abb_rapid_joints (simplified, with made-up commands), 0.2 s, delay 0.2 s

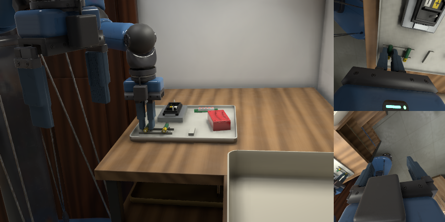R joints 13 24 91 0 -115 -13, 551 -321 209, 0 0 -100, 0 -100 0, 94. L joints -27 2 88 0 -90 -43, 405 49 28, -1 0 -100, 94 34 0, 15. Torso joints 805. Base. Camera 873 -609 331, -50 81 -32, 86 51 -6
T_ROB_R: MoveAbsJ [12.6,23.7,91.4,0.0,-115.0,-12.6], v10, fine, tool0;
T_ROB_R: g_MoveTo 94.0;
T_ROB_L: MoveAbsJ [-27.2,1.9,88.3,0.0,-90.5,-43.2], v10, fine, tool0;
T_ROB_L: g_MoveTo 15.0;
Set_torso [804.8];
Set_base [0.0,0.0,0.0];

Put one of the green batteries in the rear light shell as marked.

T_ROB_R: MoveAbsJ [12.6,23.7,91.3,0.0,-115.0,-12.6], v10, fine, tool0;
T_ROB_L: MoveAbsJ [-27.2,2.0,87.6,0.1,-89.9,-43.2], v20, fine, tool0;
T_ROB_L: g_MoveTo 6.3;
